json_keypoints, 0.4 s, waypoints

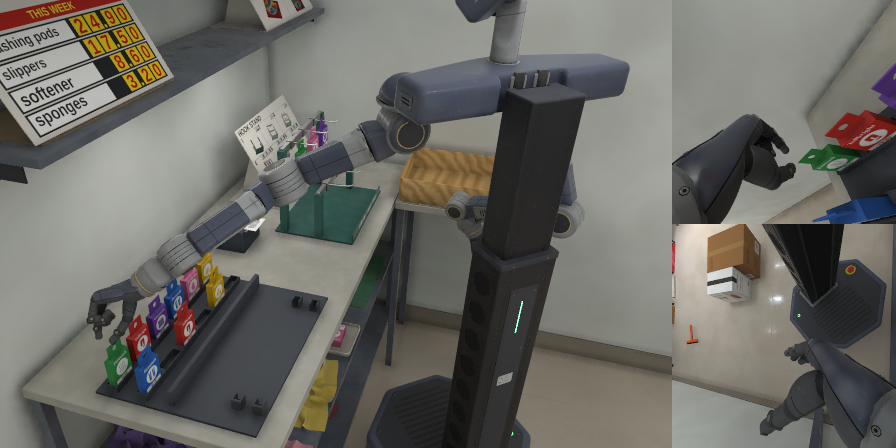R 147 -228 -22, -10 -90 -43, -49 42 -76, 96, tips 15 -12 123, 21 106 124, 4 106 125, -13 107 122, -28 104 102. L 24 910 149, -31 41 -86, -60 -78 -16, 7, tips 15 -31 124, 16 -63 126, 6 -43 74, -10 -40 66, -21 -39 59. Base. Camera -965 815 944, 79 -33 -51, -38 -92 1
{"right": {"points": [158.8, -120.3, 30.1, 175.3, -252.4, 22.6, 117.9, -203.6, -65.7], "thumb": [14.9, -12.0, 123.1], "index": [21.1, 105.7, 124.2], "middle": [4.0, 106.3, 125.3], "ring": [-12.5, 106.7, 121.6], "little": [-28.1, 104.4, 102.2]}, "left": {"points": [61.9, 860.5, 251.7, 16.4, 899.4, 146.9, 32.5, 920.4, 151.1], "thumb": [14.9, -31.2, 124.2], "index": [15.7, -62.6, 125.6], "middle": [6.2, -43.4, 74.2], "ring": [-10.2, -39.9, 65.9], "little": [-21.1, -38.7, 59.3]}, "base": [0.0, 0.0, 0.000]}

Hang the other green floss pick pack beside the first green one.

{"right": {"points": [158.7, -120.2, 30.2, 175.2, -252.3, 22.6, 117.8, -203.4, -65.6]}, "left": {"points": [60.6, 860.1, 223.1, 15.1, 899.0, 118.2, 31.2, 920.0, 122.4], "thumb": [15.5, -31.4, 124.3], "index": [15.6, -62.5, 125.6], "middle": [6.1, -43.5, 73.9], "ring": [-10.4, -40.0, 65.4], "little": [-20.7, -38.7, 59.3]}}
